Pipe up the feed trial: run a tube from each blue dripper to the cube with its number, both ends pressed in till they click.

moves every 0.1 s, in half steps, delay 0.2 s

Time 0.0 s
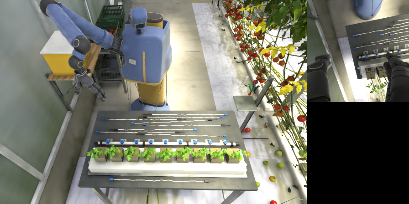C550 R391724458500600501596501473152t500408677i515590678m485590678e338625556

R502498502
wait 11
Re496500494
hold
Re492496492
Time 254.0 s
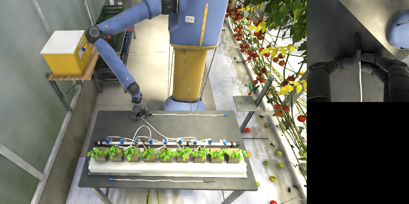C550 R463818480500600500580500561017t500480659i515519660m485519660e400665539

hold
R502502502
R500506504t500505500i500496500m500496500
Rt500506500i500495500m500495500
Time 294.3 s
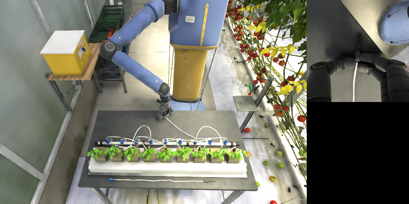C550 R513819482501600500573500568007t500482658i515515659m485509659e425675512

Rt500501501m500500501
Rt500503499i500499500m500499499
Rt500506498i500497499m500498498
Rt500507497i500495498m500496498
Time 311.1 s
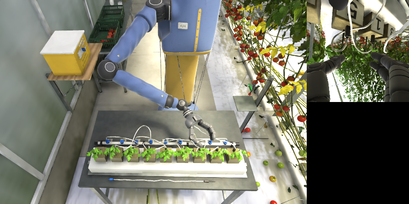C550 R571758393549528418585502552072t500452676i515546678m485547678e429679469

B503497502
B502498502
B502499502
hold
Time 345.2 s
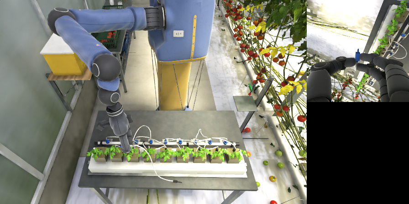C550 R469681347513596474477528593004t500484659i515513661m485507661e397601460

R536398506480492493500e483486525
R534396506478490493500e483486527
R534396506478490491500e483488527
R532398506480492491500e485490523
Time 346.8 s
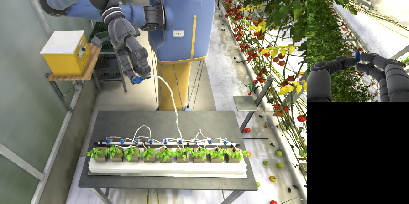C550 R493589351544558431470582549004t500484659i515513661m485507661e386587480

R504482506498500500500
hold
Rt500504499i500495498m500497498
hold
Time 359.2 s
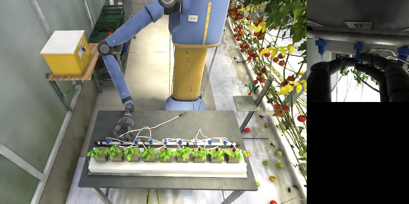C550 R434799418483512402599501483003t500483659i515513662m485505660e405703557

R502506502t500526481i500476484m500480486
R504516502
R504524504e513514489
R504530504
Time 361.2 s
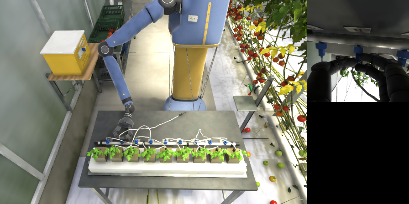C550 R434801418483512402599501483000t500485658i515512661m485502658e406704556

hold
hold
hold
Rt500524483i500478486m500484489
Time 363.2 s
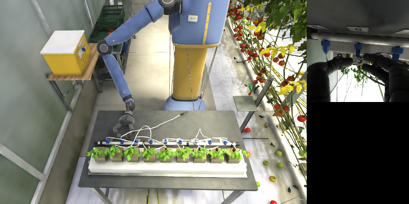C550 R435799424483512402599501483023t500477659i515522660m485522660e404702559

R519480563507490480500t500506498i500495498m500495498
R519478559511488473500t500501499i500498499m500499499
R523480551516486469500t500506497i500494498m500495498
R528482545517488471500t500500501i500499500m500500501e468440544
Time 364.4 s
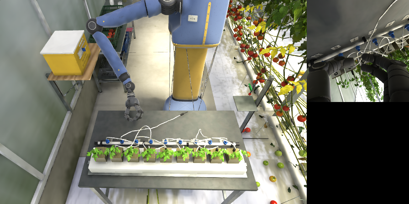C550 R457790454514548413587453488016t500480659i515519660m485518660e387674585

R577488526535506486500e501478478
R581490526535508488500e506484462
R583490526535510490500e510490450
R585490526536514494500
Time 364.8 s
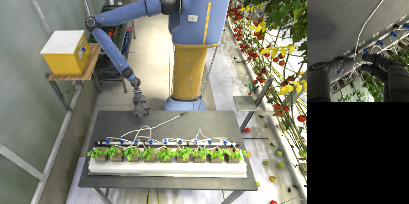C550 R473789460518565426579446472017t500480658i515519660m485519660e386669584

R585490524536516496500
R587492524534516498500
R589492522534518502500e548496370
R587494522534518504500
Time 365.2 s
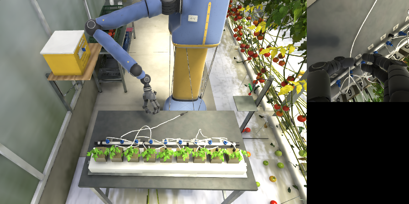C550 R491788467515581443573452451017t500480658i515519660m485519660e390669570

R585496522534520506500
R585498524534520506500
R583498522532520506500
R583500522532520506500
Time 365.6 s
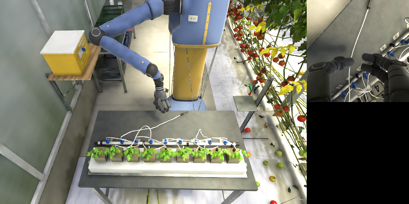C550 R509788473508592462565467432017t500480658i515519660m485519660e402669542

R585504522532520506500
R587510524532520504500e601494397
R587520524530518501500e597492411
R577532520524516501500e586490426
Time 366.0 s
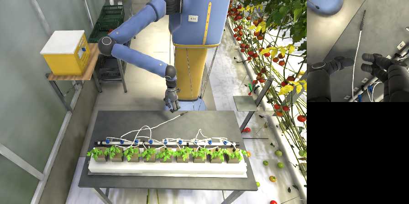C550 R527789479501599484555486417017t500480658i515519660m485519660e423670516

R553546517516510501500e558508455
R530548509508504498500e531526484
R512544505504502498500
R504534504
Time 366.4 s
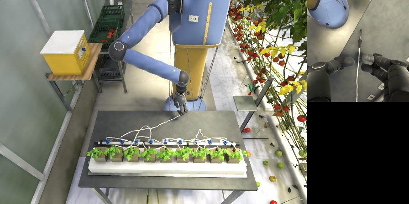C550 R540798483499600499546500411017t500480658i515519660m485519660e442669499

R502516502
hold
hold
hold
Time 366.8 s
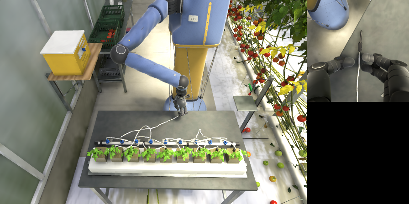C550 R541804483500600501546500411017t500480658i515519660m485519660e444674499

hold
hold
hold
R508522500
R514544501
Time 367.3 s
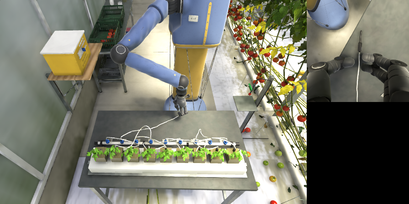C550 R541804483500600500546500411017t500480658i515519660m485519660e444674499

R514546501
R510538500498502500500e512524499
R506530500
R504522500
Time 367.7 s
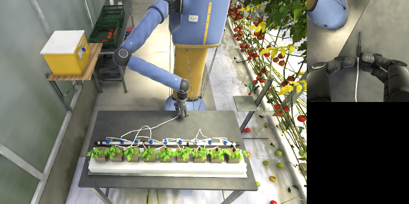C550 R543813483500600501545501411017t500480658i515519660m485519660e447680498

R504518502500500500500
R502516502
R502508502
Rt500504501i500496501m500496501
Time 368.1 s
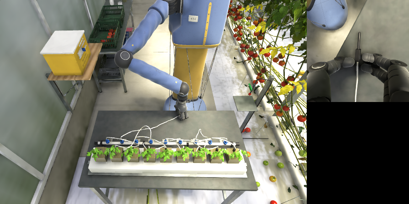C550 R544819483500600500545500411017t500480658i515519660m485519660e448683498

hold
Rt500504501i500496501m500496501
Rt500503500i500495500m500495500
Rt500498500i500501500m500495500
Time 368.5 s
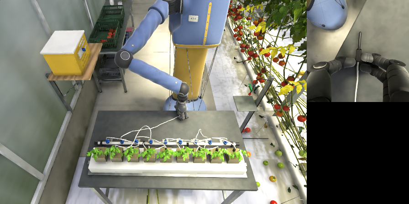C550 R544819483500600500545500411010t500483658i515516660m485516660e448684498

Ri500501500m500495500
Rm500495500
Rm500496501
Rm500496501
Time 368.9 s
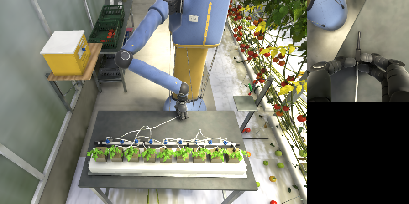C550 R544819483500600500545500411007t500483658i515515659m485511659e448684498

Rm500496501
Rm500496501
Rm500496501
Rt500502500i500499500m500500499
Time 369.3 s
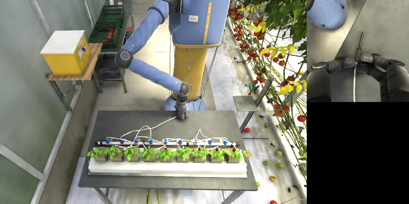C550 R544819483500600500545500411006t500482658i515515659m485506659e448684498

Rt500505499i500497499m500499499
Rt500507498i500495499m500498498
hold
hold
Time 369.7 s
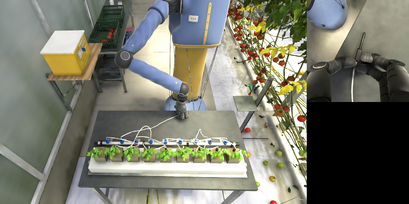C550 R544819483500600500545500411004t500484657i515515659m485505659e448684498

Rt500505498m500496499
hold
R500500502
R498488502
R496472500
R488456497t500505498
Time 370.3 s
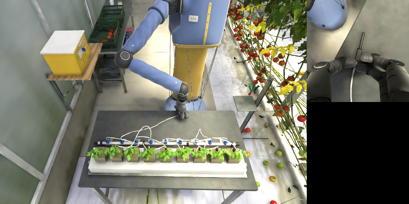C550 R544819483500600500545500411002t500485658i515514659m485505659e448684498

R478448497t500503499i500497499m500498499e474464509
R460442492496496502500e461454516
R445440485492494502500e447450527
R429442480490490504500e434450539
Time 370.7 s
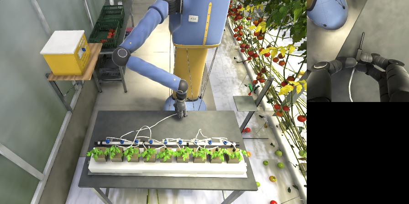C550 R541811482500600500545500411002t500485658i515515660m485505660e444678499

R419444478486484505500e430454549
R415450476482482505500e425458558
R411456476480482507500e423464566
R409458475480482509500e424472572
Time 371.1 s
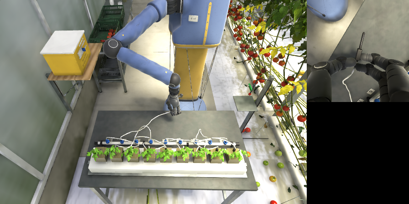C550 R525798477499600491552493415003t500485658i515515660m485505660e431667508

R409460473480482509500e430474577
R409466473480482509500e432478583
R409466469480482509500e434482589
R407466469479482511500e435486593
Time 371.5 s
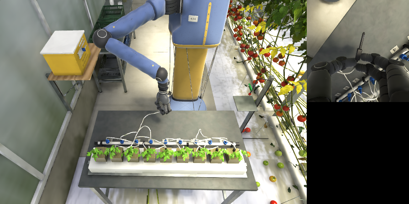C550 R504789471496597476564484425003t500485658i515515660m485505660e414660523

R407468469477482511500e439490595
R409470467477484511500i500496499e445494599
R410470465479484513500t500504498i500495498m500497498e449500598
R410466461479484515500t500505498e457498592
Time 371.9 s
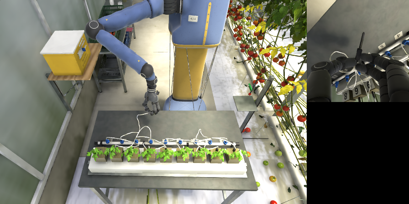C550 R483782463493591460576478438003t500485658i515515660m485505660e400655543

R412474464479484515500t500506497i500494497m500496498e464502588
R412470458479484515500e468500583
R414470456479484515500t500506497e472502577
R416468454479484515500m500496498e479500567
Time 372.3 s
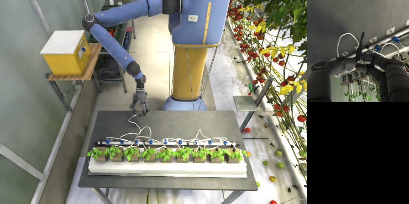C550 R463776454490583446585478451002t500485658i515515660m485505660e391654562

R418468450479486515500
R421468444479486517500
R425468442479486517500
R427468440479488517500
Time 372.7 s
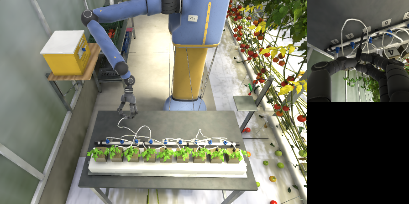C550 R443769442488574433592483465002t500485658i515515660m485504660e387654576

R431468435479488517500
R435470431479488519500e503502488
R438472427479488519500e507502472
R444472421479490521500
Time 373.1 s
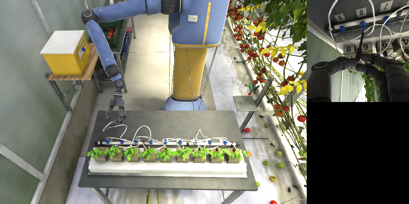C550 R426763428486561422597491476002t500485658i515515660m485504660e386655580

R446476417479490521500
R452484416481492517500
R460492416483494515500
R472500421487496511500e528518427
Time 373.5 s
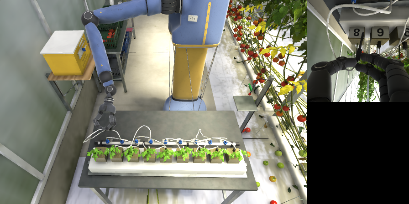C550 R412757410485547413599503485002t500485658i515515660m485504660e387656573

R483508435494498508500
R492514450
R498520466498500500500
R503520478
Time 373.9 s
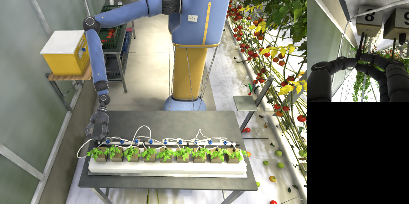C550 R403757393484538409599511488002t500485658i515515660m485504660e392659560

R502520490
R504510496t500503499i500496499m500498499
hold
hold
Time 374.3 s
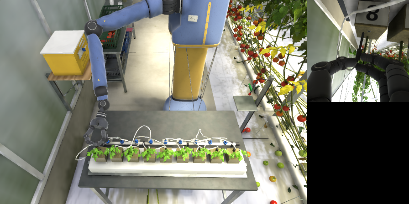C550 R403763387485538409599510488002t500485658i515515660m485504660e395663554

hold
hold
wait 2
R520494501488498507500
R534492502475496515500
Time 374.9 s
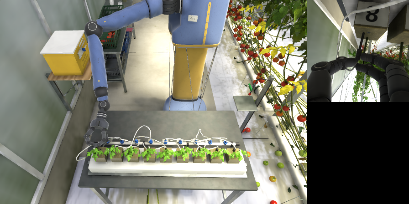C550 R403763387485538409599510488002t500485659i515515661m485504660e396663554

R526496505477498511500i500496498e515530477
R510500508484500505500t500504498i500495498e513522481
R506502508488500503500i500496498e511524487
R504506508490500502500i500495498e511526489
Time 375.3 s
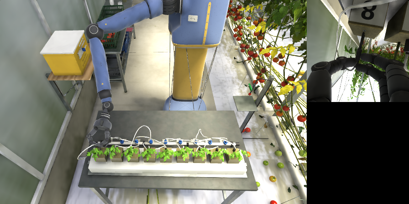C550 R407763387484526405598515488002t500485659i515515661m485504660e397667552

R502504504490500498500i500496498e511528489
R502504504488502493500t500503499
R502504504488502491500
R504506502490502494500t500504498i500495498m500497498
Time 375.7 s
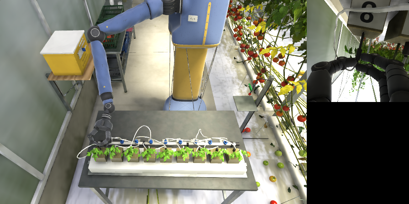C550 R407764388484518403598514486002t500485659i515515661m485504660e398671550

R504508502494500496500t500505498
Rt500506497i500495498m500496498
Ri500495497
Rt500507496i500494497m500495497
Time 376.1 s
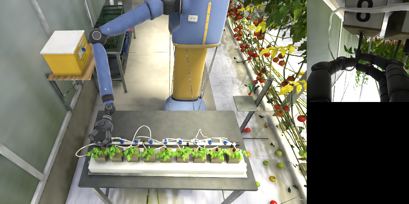C550 R407764388483513402598508484002t500485659i515514661m485505660e400675549

hold
hold
R502500504
R502492506
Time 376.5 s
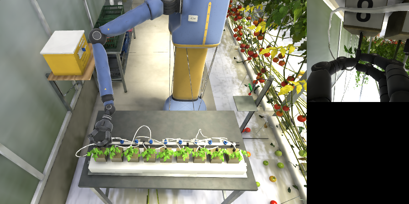C550 R407764388484512402598508485001t500485658i515514660m485504660e400675549

R500484504504500500500
R498476502510500500500
R498478502516500499500t500506497
R494486502524500499500i500495498m500496498
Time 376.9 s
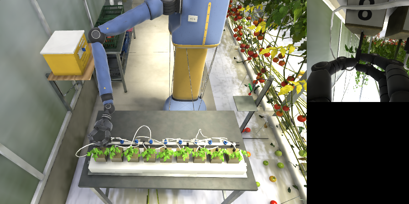C550 R406763388484515403598509485001t500485658i515514660m485504660e399673551

R492496502528498501500
R490500500526498499500i500494497e496468498
R492500500520500499500t500507497e500476494
Re502490494
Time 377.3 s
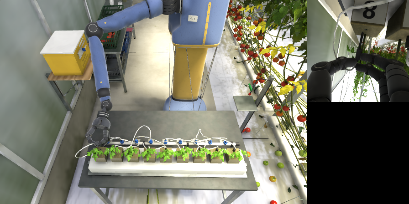C550 R405762388484531406599511487001t500485658i515514661m485504660e396666554

Rt500506497
Rt500505498i500495498
Rt500503498i500496498m500498498
hold
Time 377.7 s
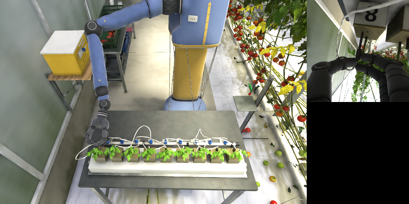C550 R404762388484538409599512488001t500485659i515514661m485504660e395662554

Rm500498499
hold
hold
hold
